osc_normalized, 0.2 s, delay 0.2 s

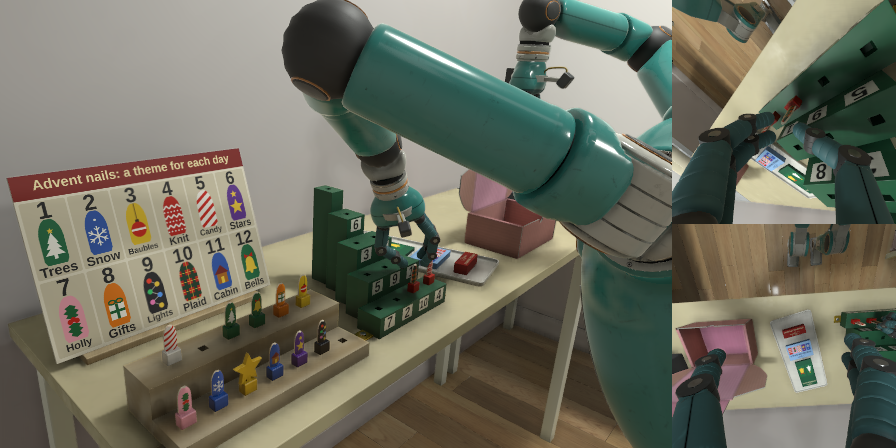R 393 -198 296, 0 0 -100, 0 100 0, 126, tips 0 -75 146, 12 74 147, -12 74 147. L 430 83 103, -6 -42 -90, 70 62 -34, 19, tips 0 19 145, 12 -19 147, -12 -16 146. Base. Camera -59 794 449, 66 -68 -32, -71 -70 4

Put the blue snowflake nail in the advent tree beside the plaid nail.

[0.000, 0.000, 0.000, 0.000, 0.000, 0.000, -1.00, 0.000, 0.000, 0.000, 0.000, 0.000, 0.000, 0.000, 0.000, 0.000, -0.014, 0.267, 0.055, 0.001, -0.005, 0.002, 0.65, 0.000, 0.000, 0.000, 0.000, 0.000, 0.000, 0.000, -0.007, -0.001, 0.000, 0.000, 0.000]
